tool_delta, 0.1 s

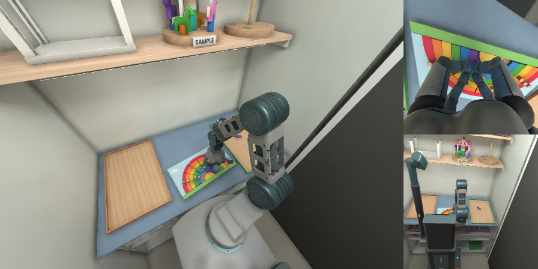R 72 723 428, 0 100 1, -100 0 -9, 14, tips 0 -17 155, 13 0 154, 0 17 154, -16 0 154. Base. Camera 788, 0 73 69, 100 0 0

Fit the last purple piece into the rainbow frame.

R473477495500500486509t500495502i508500504m500505503r494500503 B500500500
